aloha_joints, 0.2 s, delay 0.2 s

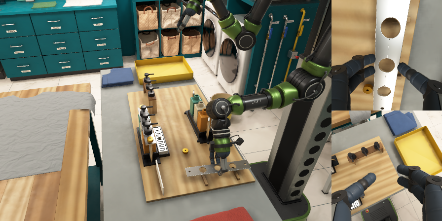R joints 16 11 136 36 -113 107, 516 -302 406, 43 -25 -87, -35 -93 9, 36, tips 0 -27 146, 12 25 146, -12 25 146. L joints 3 9 80 -40 -86 -93, 523 310 66, 0 -1 -100, 5 100 -1, 37, tips 0 27 145, 12 -27 146, -12 -27 146. Torso joints 838. Base. Camera 856 943 835, -16 -79 -59, -98 21 -1
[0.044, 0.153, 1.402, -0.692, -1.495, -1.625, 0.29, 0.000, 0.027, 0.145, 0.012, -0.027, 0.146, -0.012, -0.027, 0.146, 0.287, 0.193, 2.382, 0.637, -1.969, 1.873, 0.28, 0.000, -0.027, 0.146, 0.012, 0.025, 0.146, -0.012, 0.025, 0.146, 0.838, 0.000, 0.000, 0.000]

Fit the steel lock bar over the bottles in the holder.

[-0.110, 0.076, 1.704, -0.665, -1.562, -1.905, 0.01, 0.000, 0.007, 0.138, 0.012, -0.010, 0.142, -0.012, -0.010, 0.142, 0.287, 0.193, 2.381, 0.636, -1.968, 1.873, 0.29, 0.000, -0.028, 0.146, 0.012, 0.026, 0.146, -0.012, 0.026, 0.146, 0.838, 0.000, 0.000, 0.000]
